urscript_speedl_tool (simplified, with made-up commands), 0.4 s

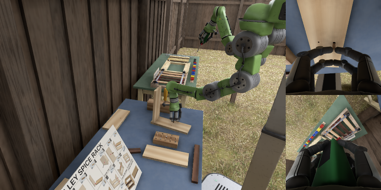R 518 272 1662, -20 88 43, -88 4 -48, 18, tips 19 -16 145, 18 18 145, -18 18 145, -18 -18 145. L 259 750 1151, 19 98 -9, 43 0 90, 3, tips 18 10 131, 18 -9 131, -18 -6 130, -18 6 130. Base. Camera 790, 1 43 90, 100 -3 0

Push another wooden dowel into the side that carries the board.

right: speedl(in_tool([0.000, 0.000, 0.000, 0.00, 0.00, 0.00]), a=5)
right: rq_move(249)
right: set_thumb([0.000, 0.000, 0.000])
right: set_index([0.000, 0.000, 0.000])
right: set_middle([0.000, 0.000, 0.000])
right: set_ring([0.000, 0.000, 0.000])
left: speedl(in_tool([0.005, 0.001, 0.014, 0.00, 0.00, 0.00]), a=5)
left: rq_move(255)
left: set_thumb([0.000, 0.000, 0.000])
left: set_index([0.000, 0.000, 0.000])
left: set_middle([0.000, 0.000, 0.000])
left: set_ring([0.000, 0.000, 0.000])
set_base([0.000, 0.000, 0.000])
